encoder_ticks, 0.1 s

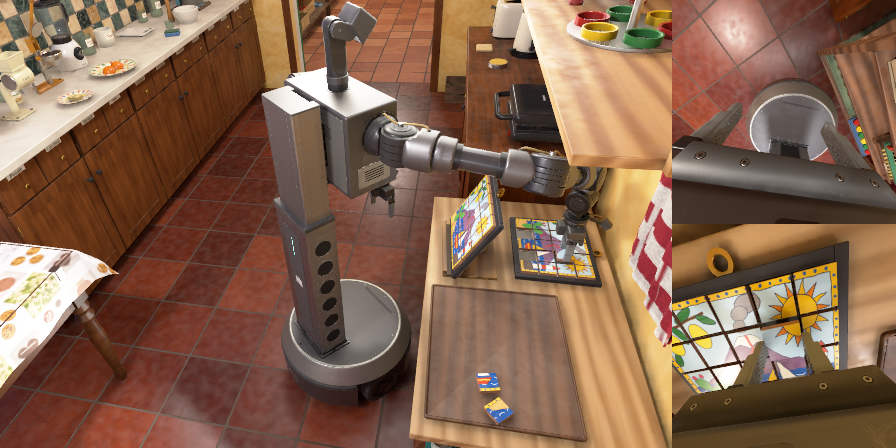R joints 85 59 -112 71 -65 5 -30, 504 -567 771, 0 -1 -100, -72 -70 1, 49. L joints -10 5 -31 115 -2 -104 33, 295 116 643, 0 0 -100, 0 -100 0, 110. Torso joints 697. Base. Camera -652 -1136 1826, 39 68 -63, 83 -55 -7
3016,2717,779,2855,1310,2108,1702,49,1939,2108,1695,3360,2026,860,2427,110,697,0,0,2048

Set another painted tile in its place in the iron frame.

3015,2717,779,2854,1312,2108,1702,39,1939,2108,1695,3360,2026,860,2427,110,697,0,0,2048
